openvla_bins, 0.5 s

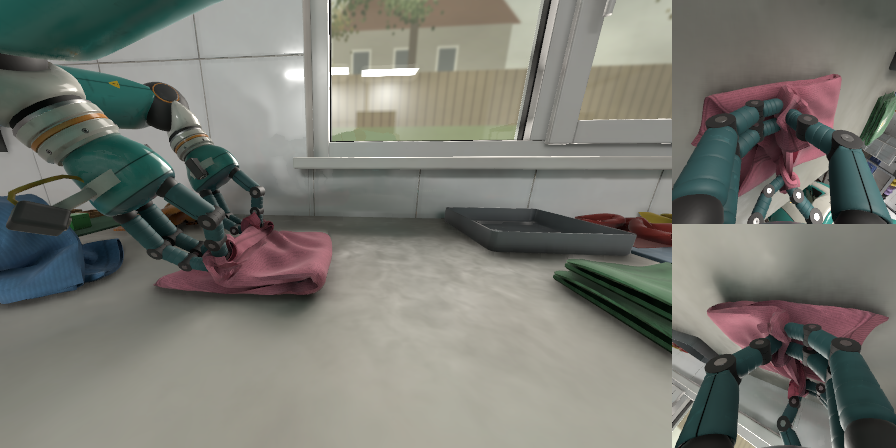R -153 36 277, 49 72 49, -87 35 36, 1, tips 0 -10 143, 12 8 145, -12 8 145. L -149 -1 403, 57 81 16, 82 -53 -22, 1, tips 0 9 143, 12 -9 145, -12 -10 145. Base. Head 5 15. Camera 933, 0 -97 -26

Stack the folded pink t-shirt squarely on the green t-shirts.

134 126 126 128 128 128 74 128 113 131 128 142 130 128 141 130 134 124 126 128 128 128 73 128 143 130 128 115 130 128 116 130 128 128 128 128 128
